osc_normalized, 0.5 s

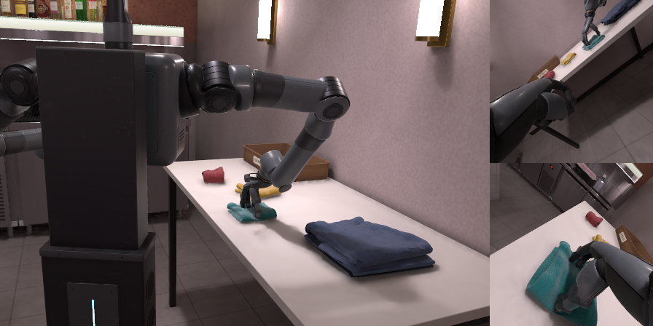R 482 -313 826, 2 1 -100, 89 45 2, 79, tips 17 -1 124, 28 94 125, 6 94 125, -17 95 121. L 527 254 853, 11 -21 -97, -41 88 -24, 0, tips 35 -78 95, 30 -110 120, 6 -40 65, -13 -37 59. Base. Camera -966 -322 1367, 97 3 -25, 4 -100 4

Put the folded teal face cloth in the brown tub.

[0.000, 0.001, -0.006, 0.000, 0.000, 0.000, -0.26, -0.001, 0.083, 0.012, -0.005, -0.057, 0.007, 0.000, -0.042, -0.003, 0.006, -0.047, 0.000, 0.000, 0.000, 0.000, 0.000, 0.000, 0.000, 1.00, 0.000, 0.000, 0.000, 0.000, 0.000, 0.000, 0.000, 0.000, 0.000, 0.000, 0.000, 0.000, 0.000, 0.000, 0.000]
